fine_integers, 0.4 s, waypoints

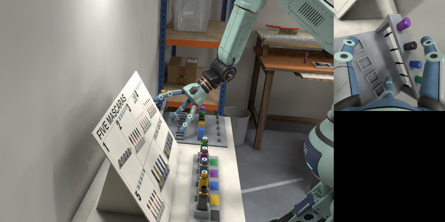R 539 -103 61, 69 33 -64, 61 -74 27, 142, tips 0 -82 146, 71 41 147, -71 41 147. Base. Camera 430 977 559, 10 -91 -41, -99 -13 4
53855,-10280,6109,-25838,-11073,-13150,14210,0,-8168,14646,7085,4086,14684,-7088,4125,14722,0,0,0

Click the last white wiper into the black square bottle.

53504,-10277,6927,-25802,-10988,-13128,14210,0,-8178,14641,7046,4059,14713,-7374,3954,14570,-6,3,-1
